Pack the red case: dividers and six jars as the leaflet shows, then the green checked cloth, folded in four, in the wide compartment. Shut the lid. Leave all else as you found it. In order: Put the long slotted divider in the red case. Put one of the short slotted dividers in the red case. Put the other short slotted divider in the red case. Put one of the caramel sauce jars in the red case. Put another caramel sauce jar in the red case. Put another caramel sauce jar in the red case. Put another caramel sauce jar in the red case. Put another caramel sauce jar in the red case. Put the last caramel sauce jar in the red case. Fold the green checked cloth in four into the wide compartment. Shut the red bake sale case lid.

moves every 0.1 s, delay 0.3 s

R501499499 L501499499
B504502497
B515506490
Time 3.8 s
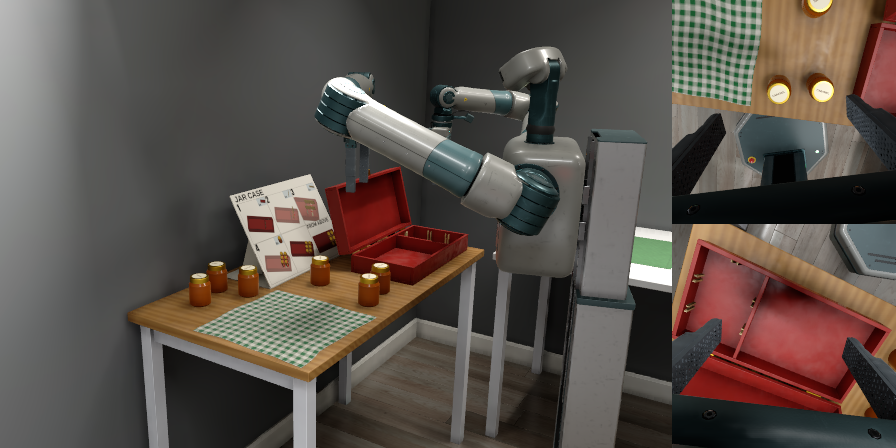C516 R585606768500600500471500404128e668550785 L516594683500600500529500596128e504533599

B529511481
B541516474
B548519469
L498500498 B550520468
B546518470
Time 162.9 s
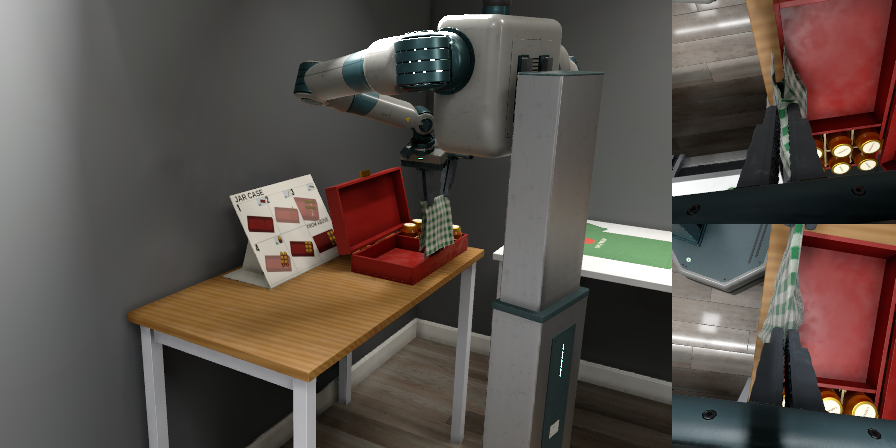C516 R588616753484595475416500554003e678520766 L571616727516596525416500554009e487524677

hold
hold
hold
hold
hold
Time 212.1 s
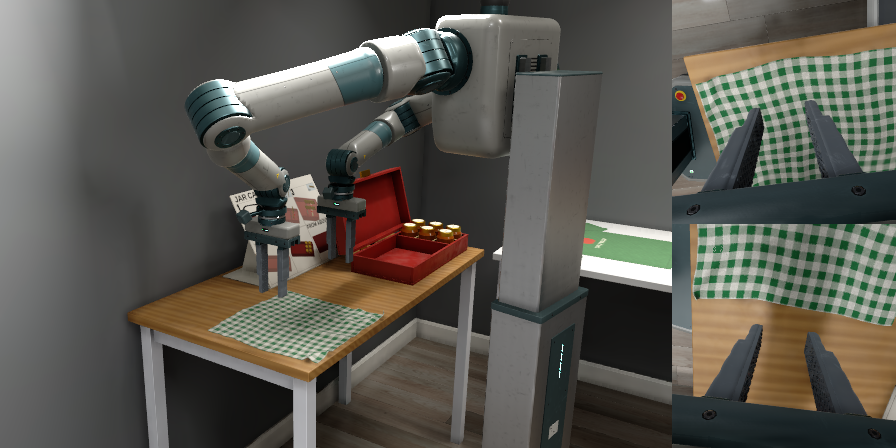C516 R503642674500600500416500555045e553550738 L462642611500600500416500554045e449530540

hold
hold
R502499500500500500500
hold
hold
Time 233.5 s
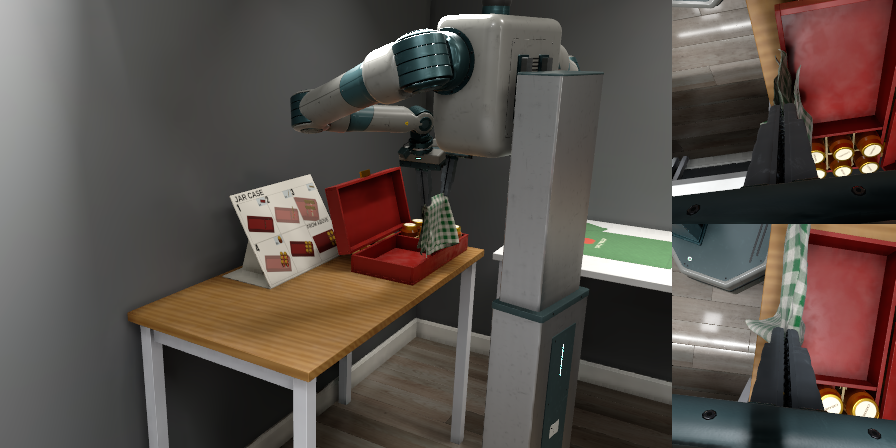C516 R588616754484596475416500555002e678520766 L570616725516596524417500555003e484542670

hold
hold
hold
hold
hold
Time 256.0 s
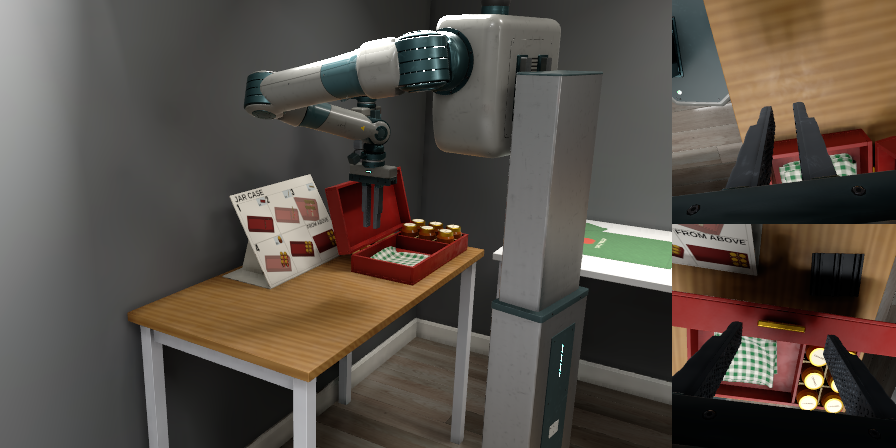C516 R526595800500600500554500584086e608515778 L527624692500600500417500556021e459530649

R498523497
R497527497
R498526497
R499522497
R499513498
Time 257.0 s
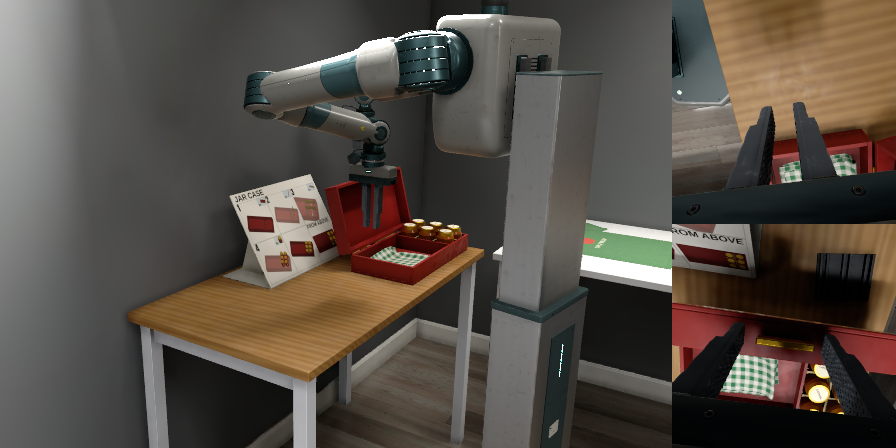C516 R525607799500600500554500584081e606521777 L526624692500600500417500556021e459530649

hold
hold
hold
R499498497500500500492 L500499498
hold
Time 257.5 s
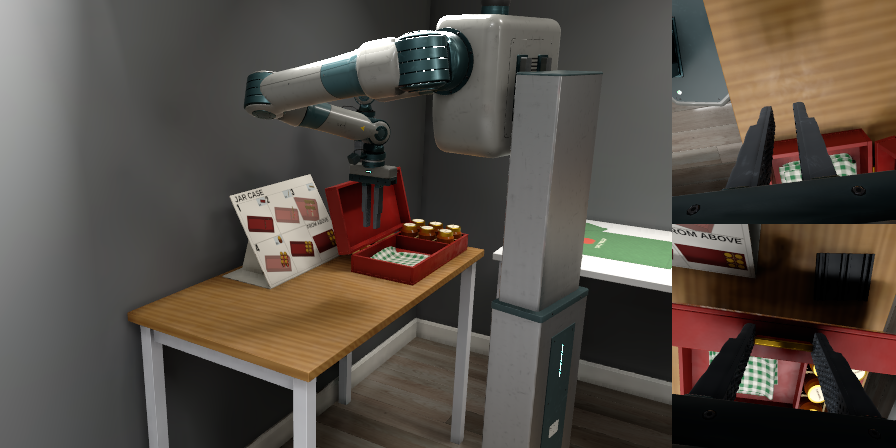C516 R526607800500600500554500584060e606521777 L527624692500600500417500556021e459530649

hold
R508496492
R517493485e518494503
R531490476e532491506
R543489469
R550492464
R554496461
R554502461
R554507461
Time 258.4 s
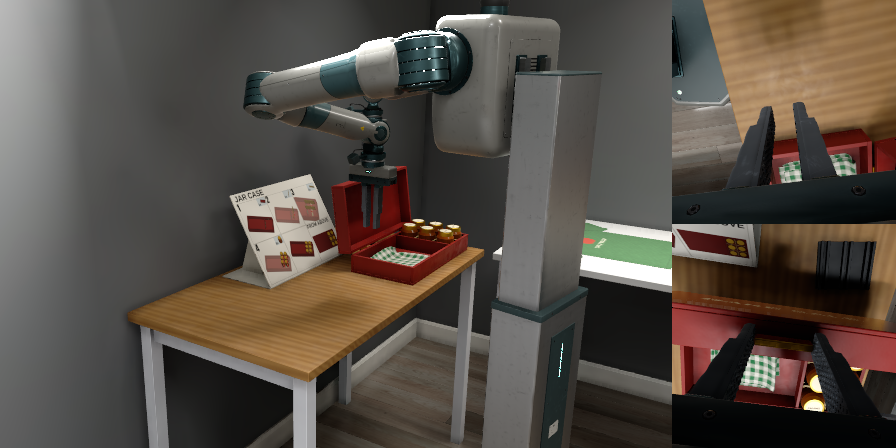C516 R533605795499600501555500584060e616518779 L526625692500600500417500556021e459530649

R553513462
R552519462e542504494
R550524463
R548529465
R545534467
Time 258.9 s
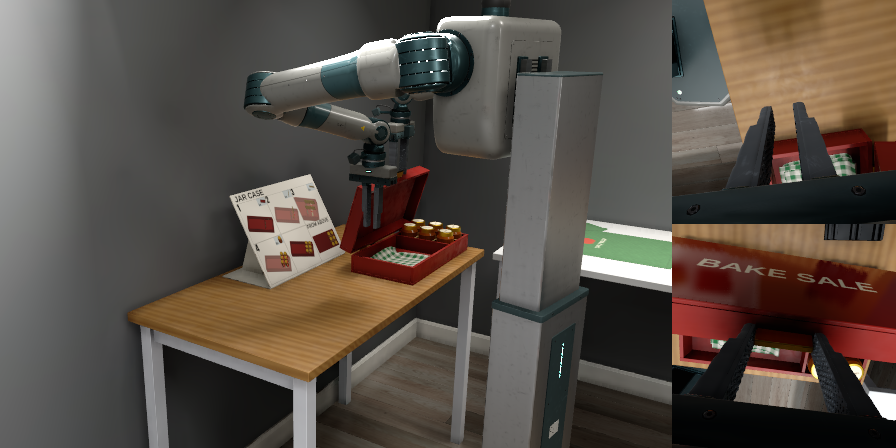C516 R555605780500600501554500584060e638518779 L527624692500600500417500556021e458530649

R543539468
R540544470
R536547473
R532550475
R528552478e507519494
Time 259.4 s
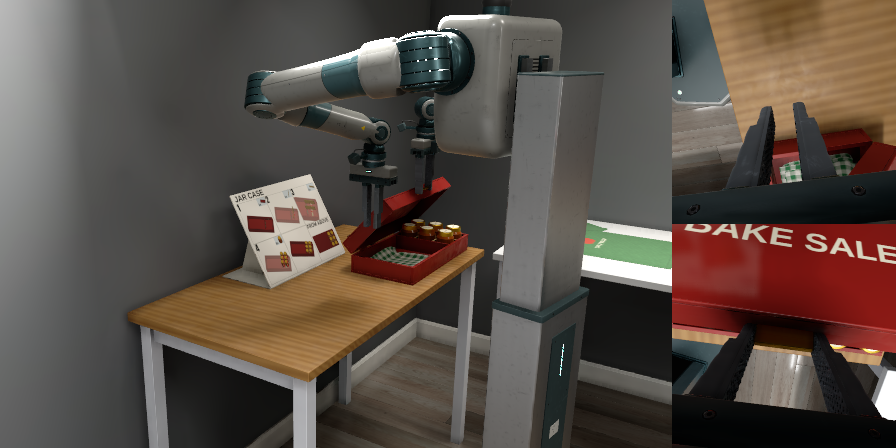C516 R575617768500600500554500584060e655521776 L527624692500600500417500556021e458530649

R522548482e501517496
R516542486
R512536489
R509532490
R507527492
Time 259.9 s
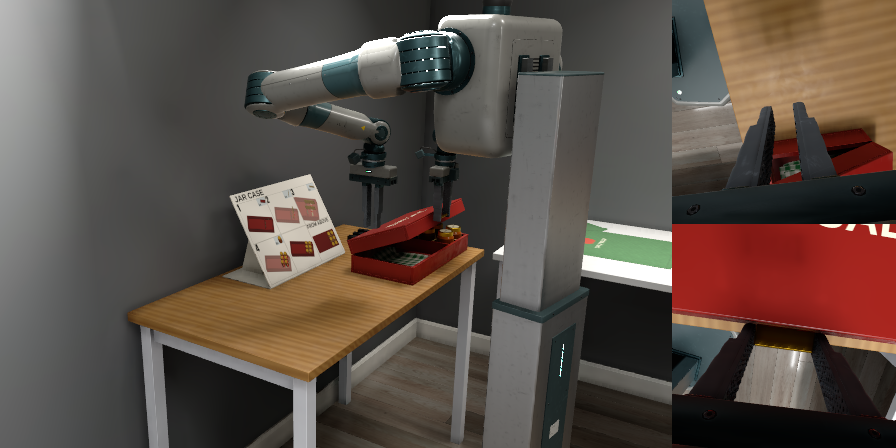C516 R588638759500600500554500584060e661529772 L527624692500600500417500556021e458530649

R505524493
R504520494
R503518494
R503516494
R502514495
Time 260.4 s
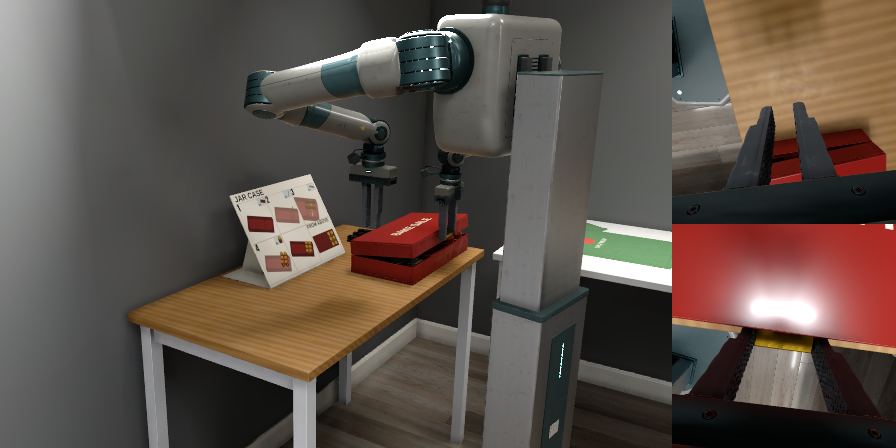C516 R592651756500600500554500584060e660535771 L526624692500600500417500556021e458530649

R502509495
hold
hold
hold
R501503495500500500524
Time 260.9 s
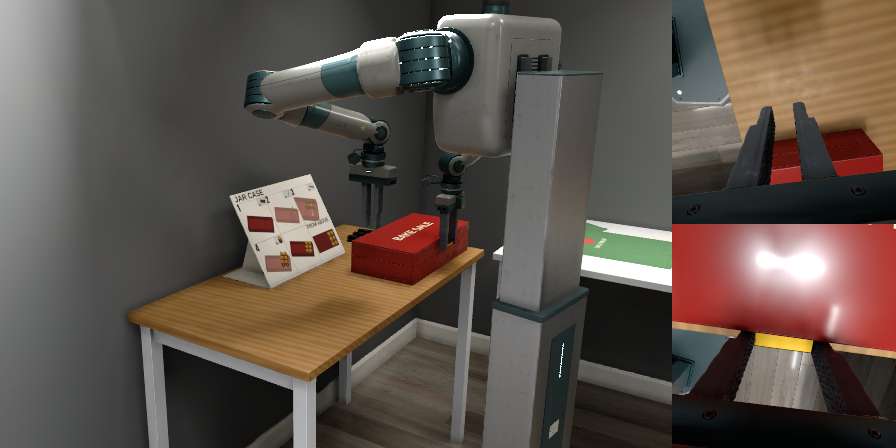C516 R593658756500600500554500584060e659538771 L526624692500600500417500556021e458530649

hold
hold
R501499499
R501497499
R501488499
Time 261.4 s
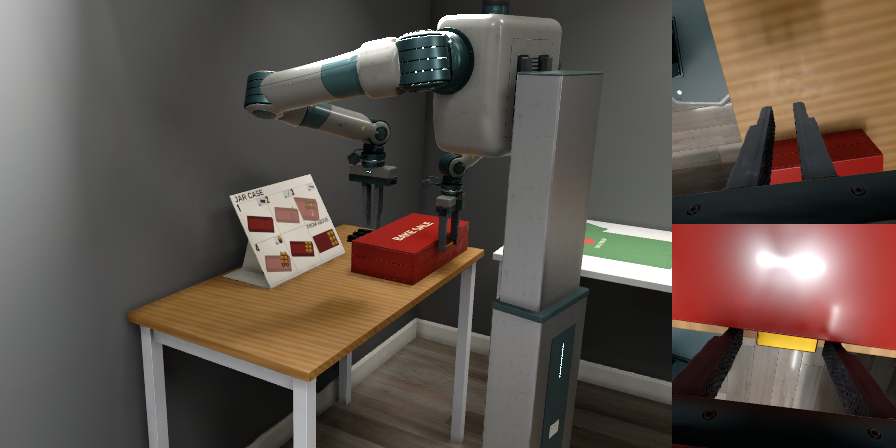C516 R593659755500600500554500584084e658539771 L526624692500600500417500556021e459530649

R501475498e505485503
R502458498
R503445497
R504437497
R504436496
R503445497
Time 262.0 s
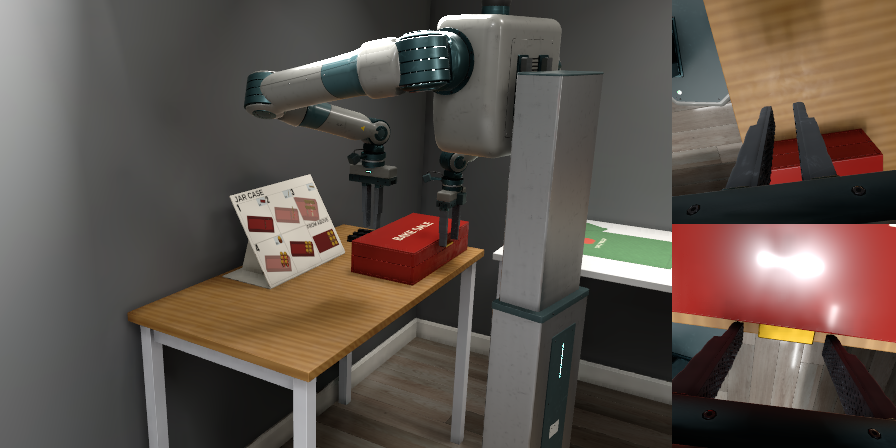C516 R594653755500600500554500584084e661535771 L526624692500600500417500556021e458530649

R502458497
R501475498
R500487498
hold
hold
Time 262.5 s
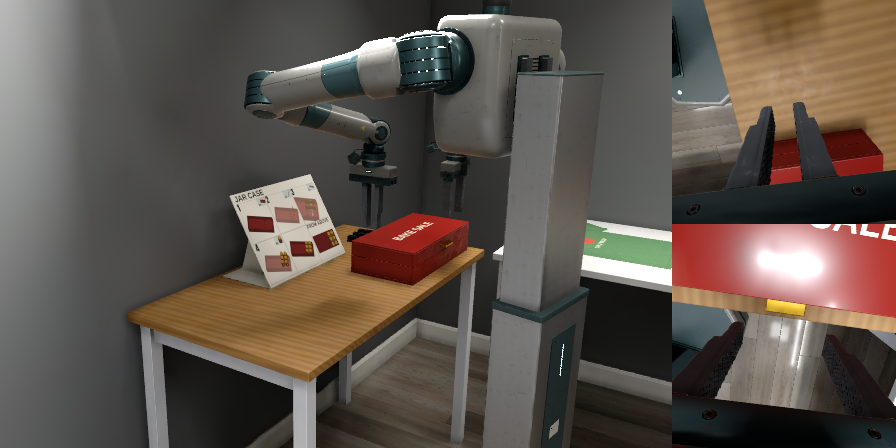C516 R595629754499600501554500584084e670525770 L527624692500600500417500556021e458530649

hold
hold
hold
hold
hold
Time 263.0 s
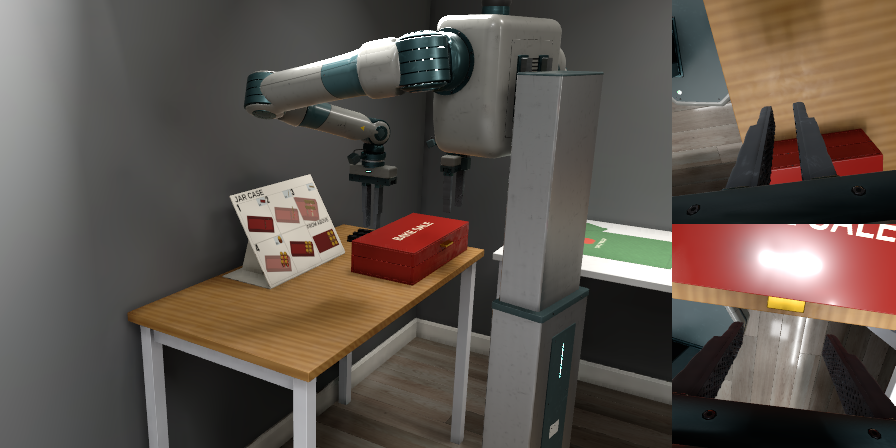C516 R595626754500600500554500584084e671524769 L526624692500600500417500556021e458530649

hold
hold
hold
hold
hold
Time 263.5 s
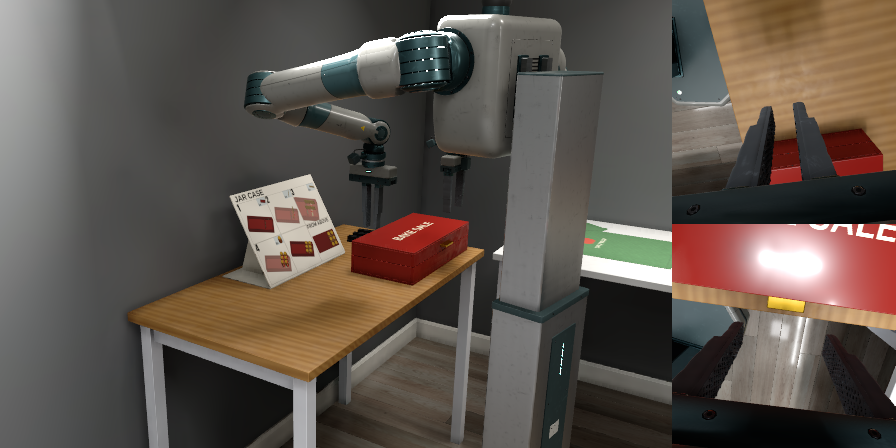C516 R595626754500600500554500584084e671524769 L526624692500600500417500556021e458530649

done
